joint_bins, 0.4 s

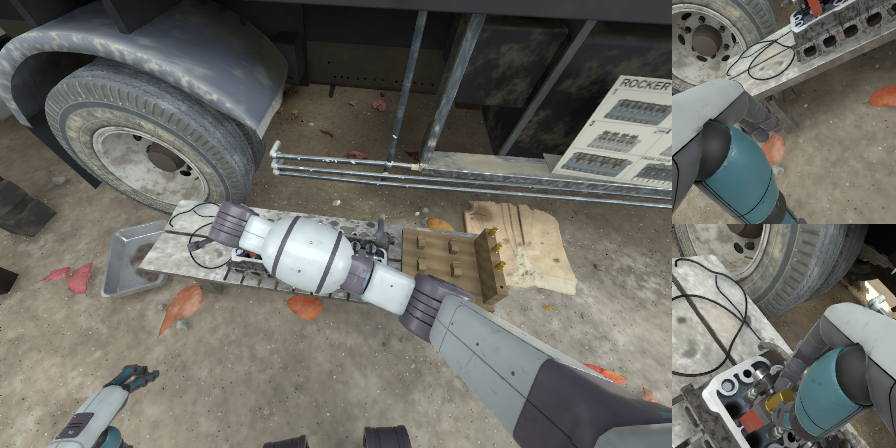R joints 72 5 -63 92 4 -80 52, 693 221 522, 0 0 -100, 97 23 0, 1, tips 18 44 153, 26 74 155, 9 56 87. L joints -28 31 25 135 30 -37 10, 282 423 493, 0 0 -100, -100 0 0, 119, tips 21 13 152, 30 -130 154, 6 -130 154. Torso joints 254. Base. Head -6 55. Camera 257 -7 1190, 57 -6 -82, -10 -100 0

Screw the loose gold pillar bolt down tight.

128 128 128 128 128 128 128 10 127 116 130 127 139 130 128 128 128 128 128 128 128 128 128 128 255 128 128 128 128 128 128 128 128 128 128 128 128 128 128 128
